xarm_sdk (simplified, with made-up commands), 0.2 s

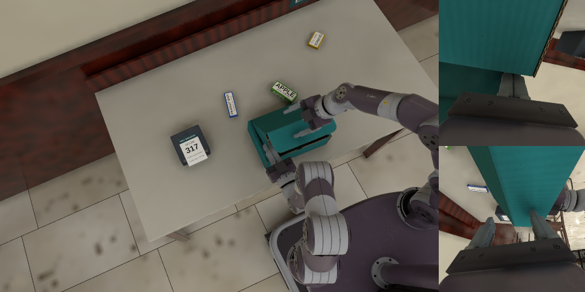R 464 26 1025, 23 52 -82, -97 5 -24, 75. L 458 113 899, 100 1 -4, -1 100 -4, 6. Base. Camera 148 374 2119, 30 -8 -95, -42 -91 -6
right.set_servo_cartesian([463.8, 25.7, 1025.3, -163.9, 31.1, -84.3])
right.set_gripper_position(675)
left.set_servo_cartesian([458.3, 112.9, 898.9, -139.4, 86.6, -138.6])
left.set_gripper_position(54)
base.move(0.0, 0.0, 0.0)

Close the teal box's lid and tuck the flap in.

right.set_servo_cartesian([473.0, 25.5, 998.2, -163.4, 31.0, -84.1])
right.set_gripper_position(583)
left.set_servo_cartesian([458.2, 112.7, 899.3, -138.8, 86.7, -138.1])
left.set_gripper_position(2)
base.move(0.1, 0.2, 0.0)
